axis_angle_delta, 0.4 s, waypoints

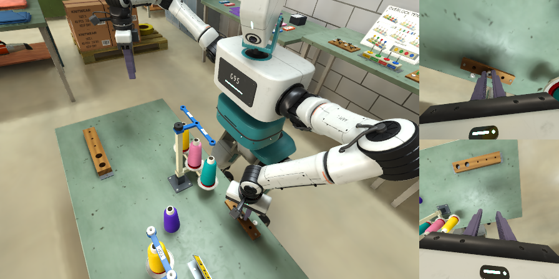R 409 -309 1048, 0 0 -100, -34 -94 0, 40. L 268 290 758, -12 -7 -99, 51 -86 0, 15. Base. Camera 610 525 1499, -42 -58 -70, -84 53 6

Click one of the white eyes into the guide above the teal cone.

right position: 0.0 0.0 0.0
left position: 1.5 -3.5 13.2; rotation: 0.03 -0.70 -0.71 0.6; gripper: 0.0
base: 0.0 0.0 0.0
